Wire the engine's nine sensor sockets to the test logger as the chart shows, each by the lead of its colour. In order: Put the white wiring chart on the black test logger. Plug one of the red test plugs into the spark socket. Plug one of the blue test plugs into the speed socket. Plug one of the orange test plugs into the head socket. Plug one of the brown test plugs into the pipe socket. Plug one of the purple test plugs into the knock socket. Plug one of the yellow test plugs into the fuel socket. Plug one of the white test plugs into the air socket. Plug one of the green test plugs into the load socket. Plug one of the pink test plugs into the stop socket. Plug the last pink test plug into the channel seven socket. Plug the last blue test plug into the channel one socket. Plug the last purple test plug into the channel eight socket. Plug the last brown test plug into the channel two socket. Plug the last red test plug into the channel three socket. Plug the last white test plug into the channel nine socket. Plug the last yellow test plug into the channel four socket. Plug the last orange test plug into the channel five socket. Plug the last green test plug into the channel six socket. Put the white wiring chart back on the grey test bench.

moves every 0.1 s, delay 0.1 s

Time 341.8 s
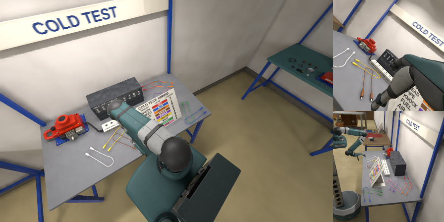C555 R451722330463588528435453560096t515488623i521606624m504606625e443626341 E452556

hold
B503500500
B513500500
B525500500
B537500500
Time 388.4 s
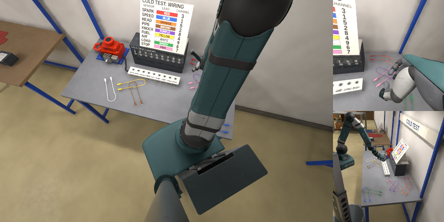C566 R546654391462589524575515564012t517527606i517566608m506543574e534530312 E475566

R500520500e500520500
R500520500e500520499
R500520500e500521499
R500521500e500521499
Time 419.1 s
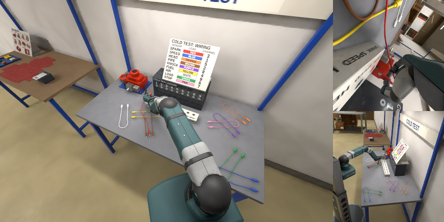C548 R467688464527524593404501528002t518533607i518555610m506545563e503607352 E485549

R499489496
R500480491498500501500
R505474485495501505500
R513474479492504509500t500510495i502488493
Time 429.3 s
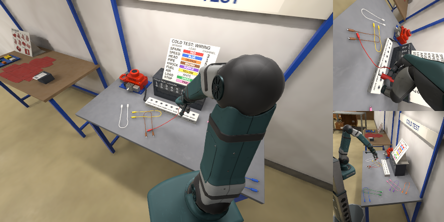C548 R528647384539592507441519578002t518534606i519556607m506545562e533531293 E485549

R508445496501466480500
R509446496501467480500
R509450496501469481500
R509455497501472483500
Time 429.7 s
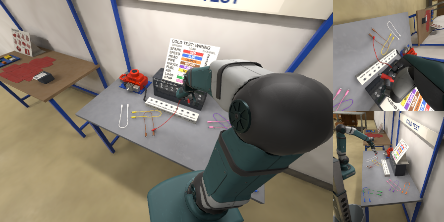C548 R532621383556574536418543537002t518534606i519556607m506545562e534529277 E485549

R509460497501476485500
R507465498501479487500
R503470500502481488500
R498474503503482489500
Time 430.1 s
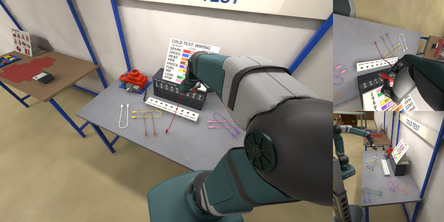C548 R535603382554561559422562508002t518534606i519556607m506545562e535529266 E485549

R491479506505482491500t501513494i503488493
R484484508506483492500t501508496i502492496m500500499
R477491511507485495500
R471497513508487497500t501510495i502490495m500499500
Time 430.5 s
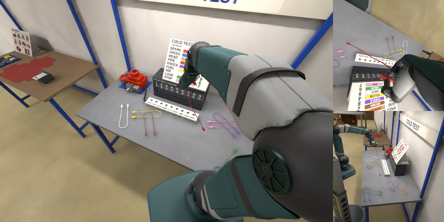C548 R530593385544549575431572493002t518534606i518556608m506545562e536529263 E485549

R465499516509486497500t501512494i502488493m500500501
R459499518510485497500t501514493i502487492
R453499520511484497500t501515492i503486491
R448499522513483497500t502517490i504484489
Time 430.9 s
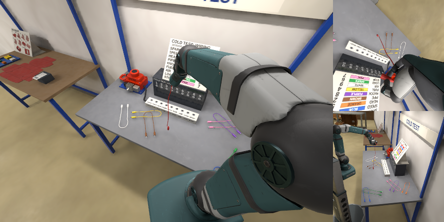C548 R516591392529537588437577489002t518534606i518556608m506545562e536529266 E485549

R446500523514483497500
R447499523514484497500
R450499521513486497500
R455499519512488498500
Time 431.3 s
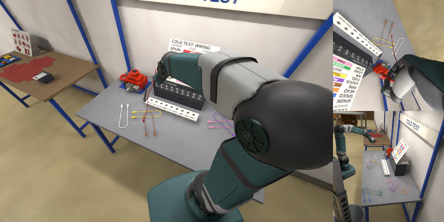C548 R494590402508518598444582490002t518534606i519556608m506545563e533529276 E485549

R460499516511490499500
R465500514510491499500
R471500511508493499500
R476500509506495499500
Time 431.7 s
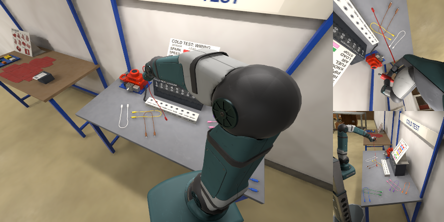C548 R477589410493502600448585495002t518534606i519556608m506545563e529530285 E485549

R483500507505496499500
R488499504504497500500t501514492i503486491
R493500501t501510495i502489494m500500499
Rt500507497i501492496
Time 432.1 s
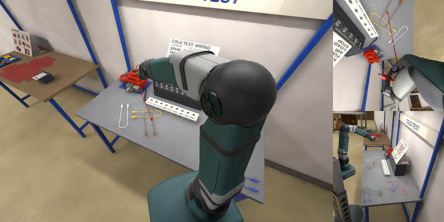C549 R470589413487495599449586498002t518534606i519556608m506545563e526531289 E485549

Ri502492496
hold
Rm500500501
hold
